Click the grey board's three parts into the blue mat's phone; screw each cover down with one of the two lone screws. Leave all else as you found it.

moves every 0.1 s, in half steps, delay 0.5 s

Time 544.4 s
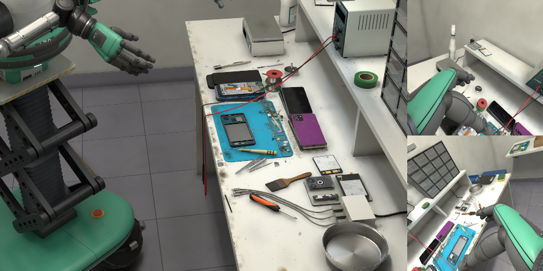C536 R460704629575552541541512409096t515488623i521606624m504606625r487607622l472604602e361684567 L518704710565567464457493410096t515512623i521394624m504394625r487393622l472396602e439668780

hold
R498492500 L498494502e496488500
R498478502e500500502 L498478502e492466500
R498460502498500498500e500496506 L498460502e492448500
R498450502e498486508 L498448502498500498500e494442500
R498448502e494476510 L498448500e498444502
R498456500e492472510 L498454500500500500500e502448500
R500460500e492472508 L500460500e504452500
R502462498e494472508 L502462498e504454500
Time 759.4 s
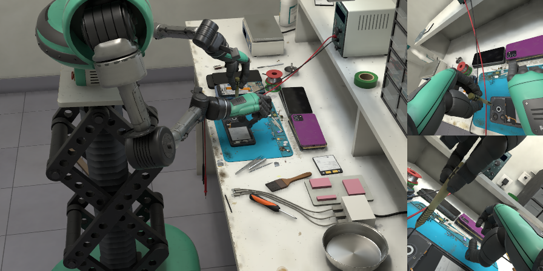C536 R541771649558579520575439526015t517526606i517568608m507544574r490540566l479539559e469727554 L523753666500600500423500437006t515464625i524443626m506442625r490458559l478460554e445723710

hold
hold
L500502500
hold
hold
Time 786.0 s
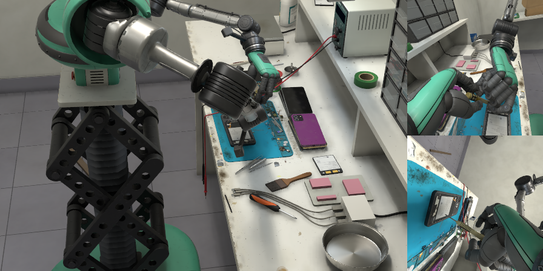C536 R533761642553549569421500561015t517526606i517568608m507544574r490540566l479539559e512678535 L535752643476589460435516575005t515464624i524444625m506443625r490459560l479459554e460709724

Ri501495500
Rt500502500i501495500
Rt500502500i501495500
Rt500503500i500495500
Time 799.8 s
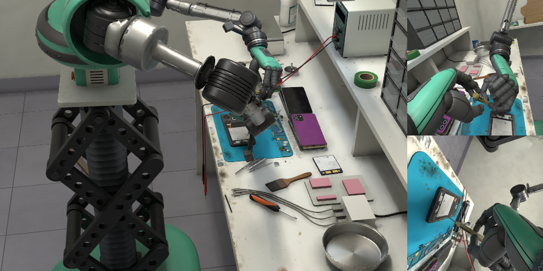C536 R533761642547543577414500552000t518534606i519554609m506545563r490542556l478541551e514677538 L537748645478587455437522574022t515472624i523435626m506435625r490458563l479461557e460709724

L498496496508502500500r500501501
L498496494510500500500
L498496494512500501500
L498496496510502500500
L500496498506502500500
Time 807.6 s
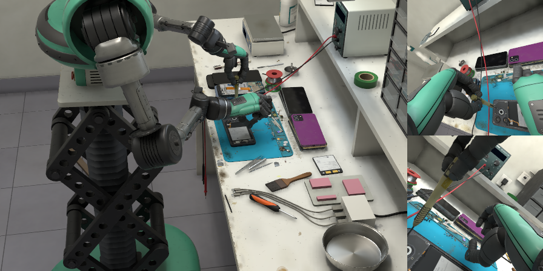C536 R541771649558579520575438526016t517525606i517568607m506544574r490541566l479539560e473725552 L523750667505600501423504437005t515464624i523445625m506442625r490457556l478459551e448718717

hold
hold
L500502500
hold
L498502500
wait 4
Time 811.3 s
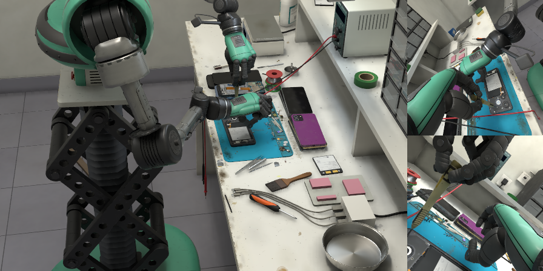C536 R541771649558579520575438526016t517525606i517568607m506544574r490541566l479539560e473725553 L523751668500600496480504598005t515463624i523445624m506442625r490457556l478459551e454688742

L502502498502600502500
L502502498502600502500
L502502496502600500500
L502502496502600500500
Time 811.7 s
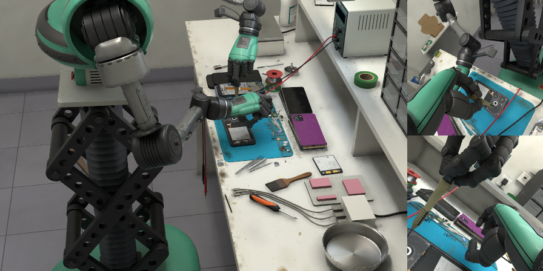C536 R541771649558579520575438526016t517525606i517568607m506544574r490541566l479539560e473725553 L523751668497600496551505586005t515463624i523445624m506442625r490457556l478459551e470694732

L500502496502602500500
L500502496502600500500
L500502498502588502500
L500500500502572502500
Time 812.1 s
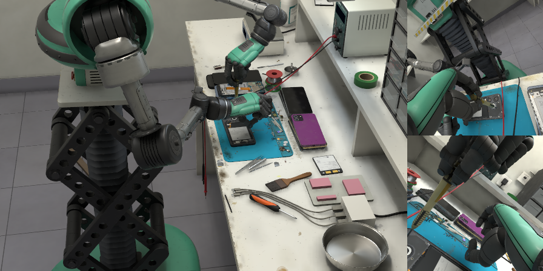C536 R541771649558579520575438526016t517525606i517568607m506544574r490541566l479539560e473725553 L523751668496600499595505530005t515463624i523445624m506442625r490457556l478459551e484694719

L500500500502546500500
L500500498502520500500
hold
hold
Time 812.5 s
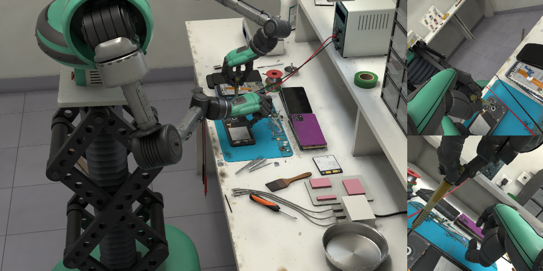C536 R541771649558579520575438526016t517525606i517568607m506544574r490541566l479539560e473725553 L524751667496600502592504461005t515463624i523445624m506442625r490457556l478459551e493689712

L500498500
L500494500t499492498i499503499m500505498
L500490502500496500500t499494499i500502500m500504498e506480504
L500492502500476500500t499495499e510468508
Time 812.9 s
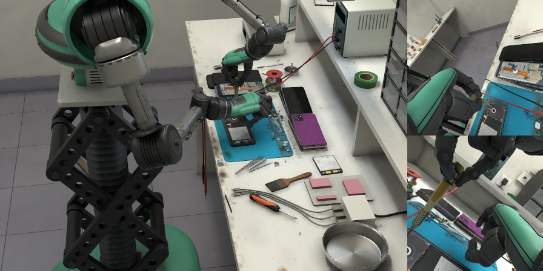C536 R541771649558579520575438526016t517525606i517568607m506544574r490541566l479539560e473725553 L524751667497600504582505443005t515463624i523445624m506442625r490457556l478459551e495686711

L500496502500450500500t499496499i500501500m500503499e507460514
L500500504498422498500e497466526
L500498506498404498500t500496499r500500501l501500501
L496498506498394498500t500497499m500503499r500500502l501501502e463500554
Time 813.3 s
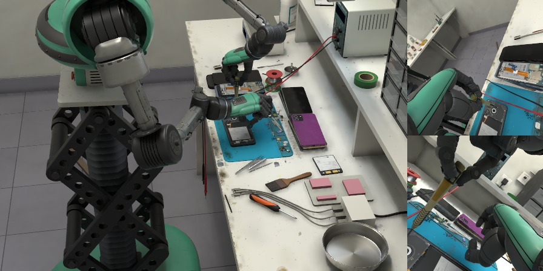C536 R541771649558579520575438526016t517525606i517568607m506544574r490541566l479539560e473725553 L524750667497600504583505444006t514464624i523444625m506442625r490457556l478459551e496684711

L494498506498392498500m500502499r500501502
L496498504498392498500
L496498502498392500500r500501501l500500501
L494498502498392500500l500500501
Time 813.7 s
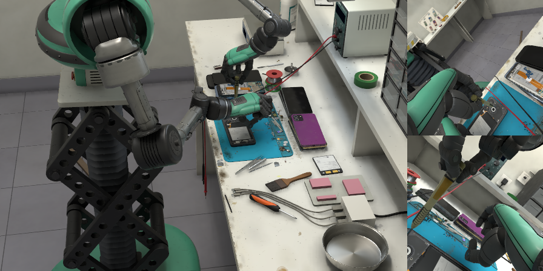C536 R541771649558579520575438526016t517525606i517568607m506544574r490541566l479539560e473725553 L524749668496600502600504493006t514464624i524444625m506442625r490457557l478459551e495678717

L494498502498392498500
L496500500498390498500
L496500498498392498500r500500501l500500501e416476550
L496498498498402498500
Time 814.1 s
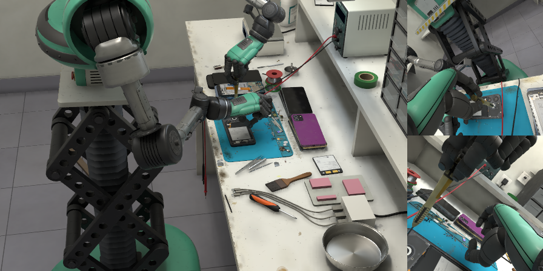C536 R541771649558579520575438526016t517525606i517568607m506544574r490541566l479539560e473725553 L523749668497600499575503566007t514465624i524444625m506442625r490458559l479460553e483679730

L498498498500412496500
L498500496500418498500
L498498494498424498500
L496500494498428498500e466514506
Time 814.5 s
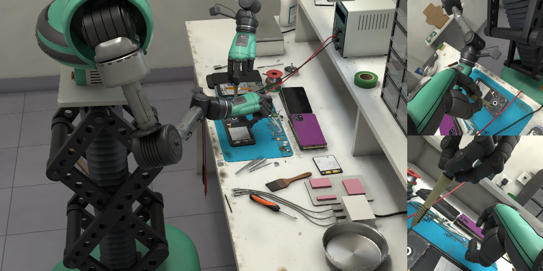C536 R541771649558579520575438526016t517525606i517568607m506544574r490541566l479539560e473725553 L522749668498600497504503600007t514465624i524444625m506442625r490459559l479460554e465676742

L498500494498426498500e466536500
L500500496500420498500e470554491
L504498496500414498500e483566481
L506500498500404498500
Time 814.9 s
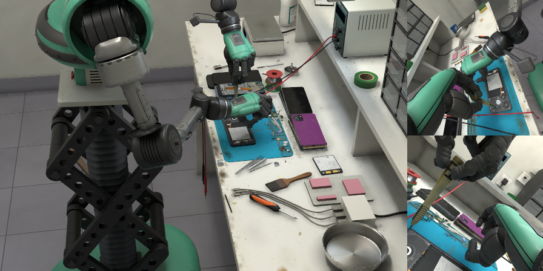C536 R541771649558579520575438526016t517525606i517568607m506544574r490541566l479539560e473725553 L522749668501600498446502584007t514464624i524444625m506442625r490459560l478460555e455673747

L506502498500396498500
L508498496500392498500
L506500498502392498500
L504502498502408500500
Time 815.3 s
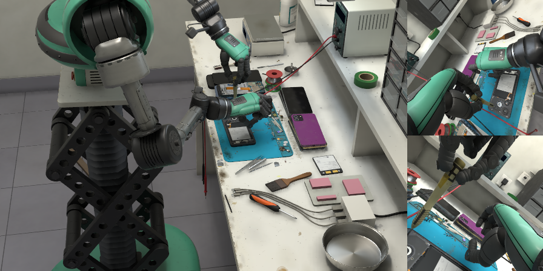C536 R541770649558579520575438526016t517525606i517568607m506544574r490541566l479539560e473725552 L522749667502600498409503541007t514464624i524444625m506442625r490459560l478460555e449683745

L502502498502430502500
L500502500502460502500e524528459
L498502500502484502500t501497500
hold
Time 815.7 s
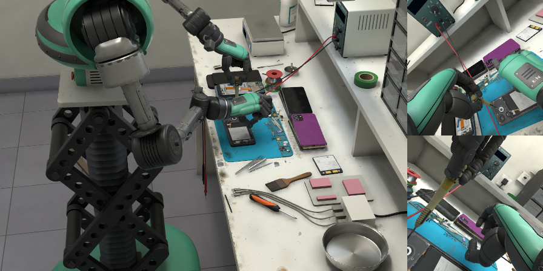C536 R541771649558579520575438526016t517525606i517568607m506544574r490541566l479539560e473726552 L523750666504600500406504466007t514464624i524444625m506442625r490459560l478460555e455702733

hold
L496500500
L496502500
L496502500
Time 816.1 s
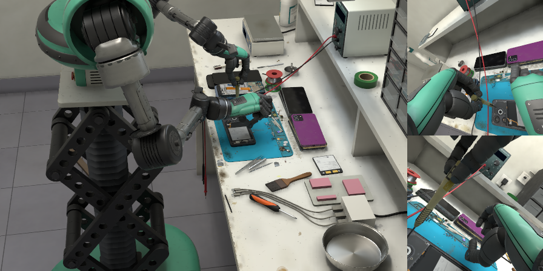C536 R541771649558579520575438526016t517525606i517568607m506544574r490541566l479539560e473725552 L524750666504600502423504436007t515465624i524444625m506442625r490459560l478460555e460710724

hold
hold
hold
hold
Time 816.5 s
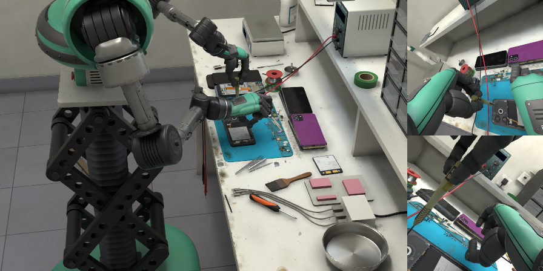C536 R541771649558579520575438526016t517525606i517568607m506544574r490541566l479539560e473725552 L523750666503600502423504436007t515465625i524444625m506442625r490459560l478460555e460710724

hold
hold
L502498504494500504500
L504498508488500507500
L504498506490500506500
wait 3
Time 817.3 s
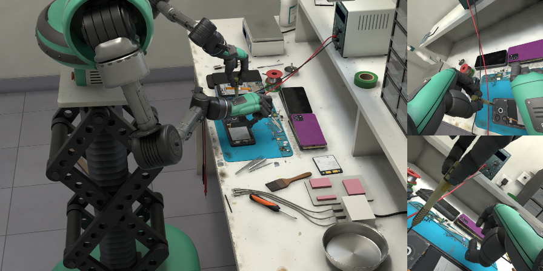C536 R541771649558579520575438526016t517525606i517568607m506544574r490541566l479539560e473725552 L523750666503600501423503436007t515465625i524444625m506442625r490459560l478460555e459710724

L498500500
hold
L498500502
Lt500496498
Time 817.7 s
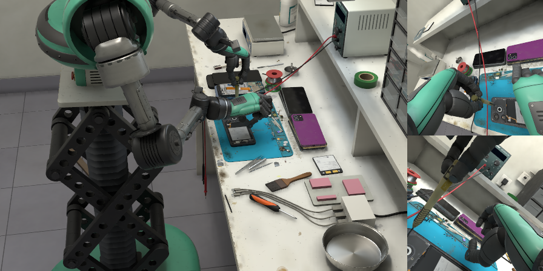C536 R541771649558579520575438526016t517525606i517568607m506544574r490541566l479539560e473725552 L523750667500600496423497436007t515465625i524444625m506442625r490459560l478460555e458709725

hold
hold
hold
hold
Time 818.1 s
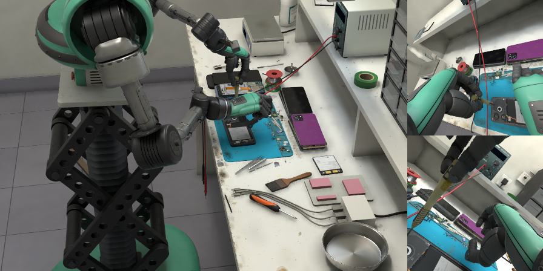C536 R541771649558579520575438526016t517525606i517568607m506544574r490541566l479539560e473725552 L523750667500600496423497436007t515465625i524444625m506442625r490459560l478460555e458709726

hold
hold
hold
hold
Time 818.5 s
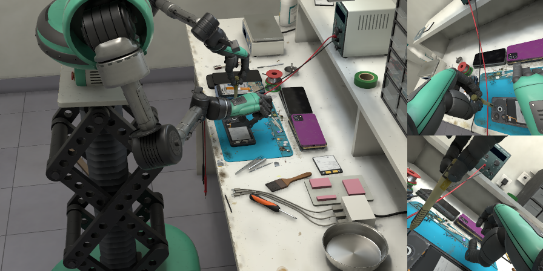C536 R541771649558579520575438526016t517525606i517568607m506544574r490541566l479539560e473725552 L523750667500600496423497436006t515464624i524444625m506442625r490459560l478460555e458709726

L500500498504500496500
L498500498506500490500
L498500498504500492500t499497499
hold
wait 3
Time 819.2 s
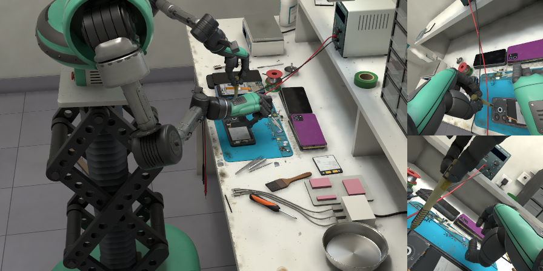C536 R541771649558579520575438526016t517525606i517568607m506544574r490541566l479539560e473725552 L523750667503600498423501436006t515464624i524444625m506442625r490459560l478460555e458709725

hold
hold
L502500502
hold
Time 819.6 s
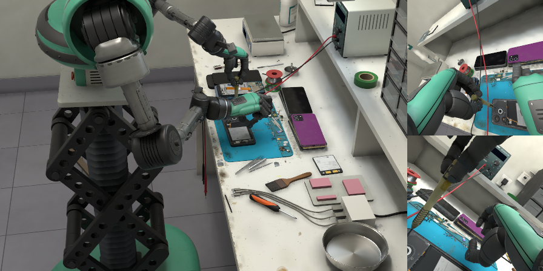C536 R541771649558579520575438526016t517525606i517568607m506544574r490541566l479539560e473725552 L523750667504600499423503436007t515464624i524444625m506442625r490459560l478460555e458709725

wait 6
L500500500
hold
L500502500
hold
L500500500
hold
hold
hold
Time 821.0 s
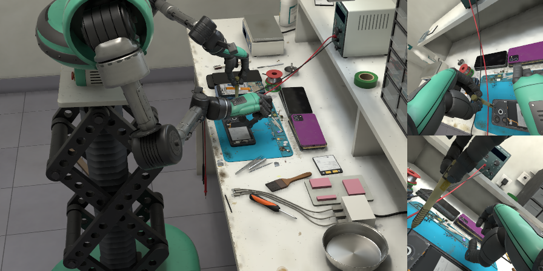C536 R541771649558579520575438526016t517525606i517568607m506544574r490541566l479539560e473725552 L523750667504600499423503436007t515464624i524444625m506442625r490459560l478460555e458709725

hold
hold
hold
hold
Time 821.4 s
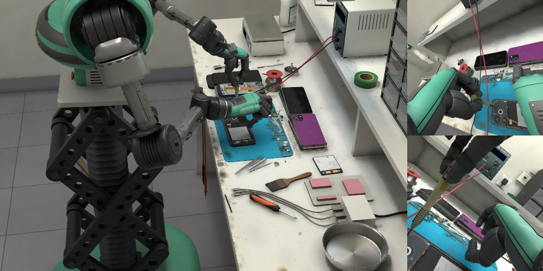C536 R541771649558579520575438526016t517525606i517568607m506544574r490541566l479539560e473725552 L523751667504600499423502436007t515464624i524444625m506442625r490459560l478460555e458709725

L500500500500506500500t501495499i499502499
L500500500500526500500t501490497i499505498m500505498l501500499
L500500500500548498500t501487496i499506498m500506497r499499498l500500498
L498500502500572498500l500499498
L498500502500590500500m500506497r500499497l500499498
L498500502500598500500l500499498
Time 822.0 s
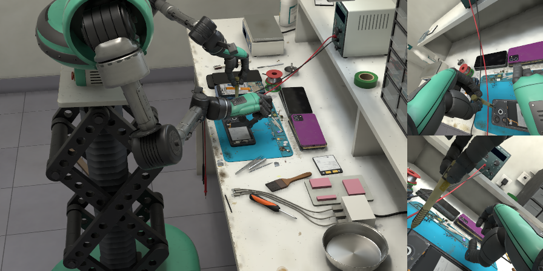C536 R541771649558579520575438526016t517525606i517568607m506544574r490541566l479539560e473725552 L523751667504600499422503438006t515464624i523444625m506442625r490459560l478460555e458709726

L498500502500600500500r500499498
L498502502498600500500i498506498
L498502502498600500500
L500502504498596500500
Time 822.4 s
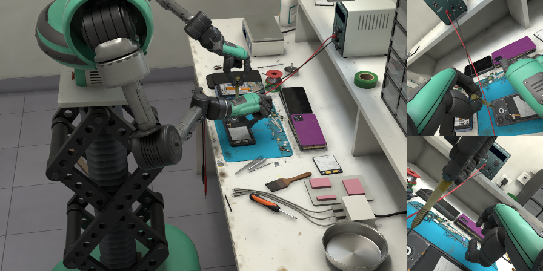C536 R541771649558579520575438526016t517525606i517568607m506544574r490541566l479539560e473725552 L523751667504600497402503482005t515463624i524445625m506442625r490458558l478459553e452698737

L502502504496594502500
L504502502498598502500
L504504500500604500500
L502504498498604500500
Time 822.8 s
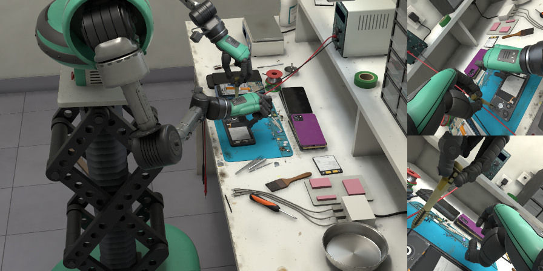C536 R541771649558579520575438526016t517525606i517568607m506544574r490541566l479539560e473725552 L522751667501600496415503553005t515463624i523445625m506442624r490457556l478458551e448683746

L500500498498600500500
L500502498500600502500
L502502498500600502500
L500502496500600502500
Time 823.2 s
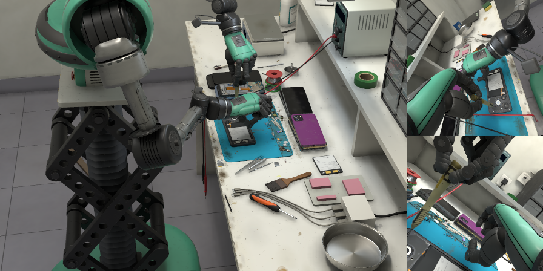C536 R541771649558579520575438526016t517525606i517568607m506544574r490541566l479539560e473725553 L523751668498600496471503596005t515463624i523445625m506442624r490457556l478458551e456682744

L500504496502600502500
L500504498502600502500
L500502498502600500500
L500504498502602500500
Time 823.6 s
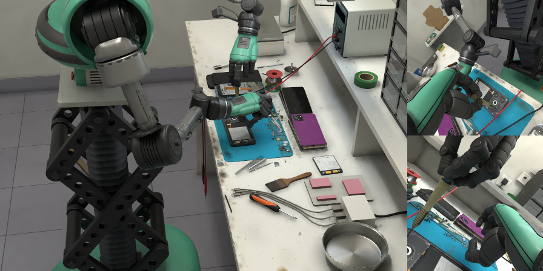C536 R541771649558579520575438526016t517525606i517568607m506544574r490541566l479539560e473725553 L523751668496600497543504590005t515463624i523445625m506442624r490457556l478458551e471688735

L500504498504602500500
L500502498504600500500
L500500498504596502500
L500502496502580502500
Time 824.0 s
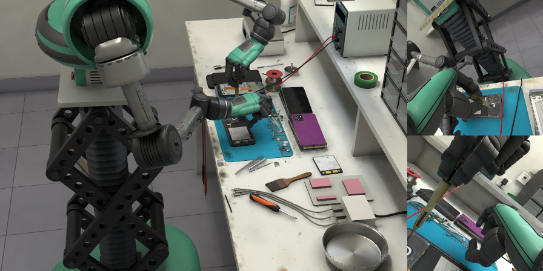C536 R541771649558579520575438526016t517525606i517568607m506544574r490541566l479539560e473725553 L523751668496600500592504539005t515463624i523445625m506442624r490457556l478458551e485689722

L500502498502558500500
L500500500502532500500
hold
hold
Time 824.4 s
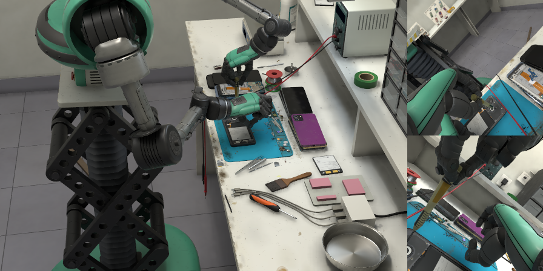C536 R541771649558579520575438526016t517525606i517568607m506544574r490541566l479539560e473726553 L524751668497600503595504468005t515463624i523445625m506442624r490457556l478458551e493688713

L500494500t500490497m500504499r500500499
L498490500500496500500t500493498i499505498m500503500e508480502
L498492500500476500500t499494498i500504498m500502499e510468506
L500496502500450500500t500496499i500503499m500502499e510462510
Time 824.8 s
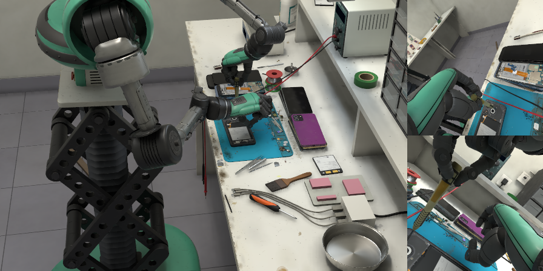C536 R541771649558579520575438526016t517525606i517568607m506544574r490541566l479539560e473725552 L524751667498600505582504443005t515463624i523445625m506442624r490457556l478458551e495686711

L500498504498422502500t500497499i500502499m500501499r500500502l501501501e499466522
L500498506498402502500r500501502l501501502
L498498506498394502500m500502499r500501503e464502552
L496500506498392502500l500500502
